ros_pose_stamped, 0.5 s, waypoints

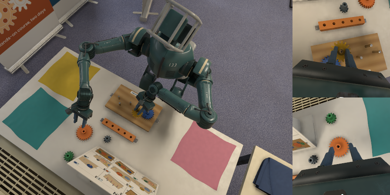R 648 -237 903, 54 1 -84, 0 -100 -1, 47. L 407 6 901, 50 -22 -84, -40 -91 0, 24. Base. Camera 763 208 1955, -39 -17 -90, -51 86 6
right_pose: {position: {x: 0.6480, y: -0.2366, z: 0.9031}, orientation: {x: -0.960, y: 0.000, z: -0.281, w: 0.003}}
right_gripper: {position: 0.0467}
left_pose: {position: {x: 0.4066, y: 0.0063, z: 0.9010}, orientation: {x: 0.938, y: -0.198, z: 0.277, w: 0.059}}
left_gripper: {position: 0.0236}
base: {forward: 0.0000, left: 0.0000, turn_left: 0.000}

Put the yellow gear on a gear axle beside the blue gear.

left_pose: {position: {x: 0.4036, y: -0.0028, z: 0.8944}, orientation: {x: 0.938, y: -0.199, z: 0.277, w: 0.059}}
left_gripper: {position: 0.0000}
base: {forward: -0.0001, left: 0.0000, turn_left: 0.000}
